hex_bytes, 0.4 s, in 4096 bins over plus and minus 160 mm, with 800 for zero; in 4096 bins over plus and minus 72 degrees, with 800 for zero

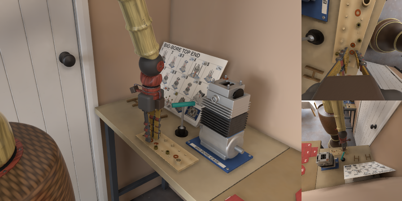R 2 525 782, 0 100 0, -60 0 -80, 22. Base. Camera 562, 0 44 90, 100 0 0

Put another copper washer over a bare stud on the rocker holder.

80180985F800800800D55800800800
